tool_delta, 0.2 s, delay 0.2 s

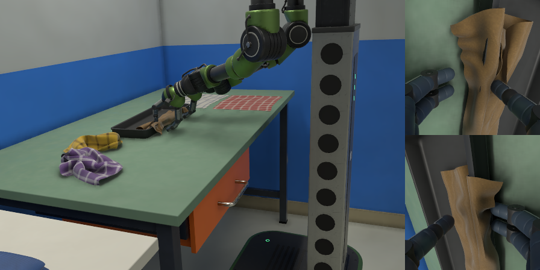R -126 369 1647, -61 75 25, 70 66 -29, 44, tips 0 -31 145, 12 30 146, -12 30 147. L -170 375 1459, -43 89 14, -84 -45 29, 43, tips 0 31 145, 12 -30 146, -12 -30 147. Base. Camera 1204, -1 28 96, 100 5 0

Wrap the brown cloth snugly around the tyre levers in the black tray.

R507500501500500500501t500500500i500500500m500500500 L501502491500500500499t500501500i500500500m500500500
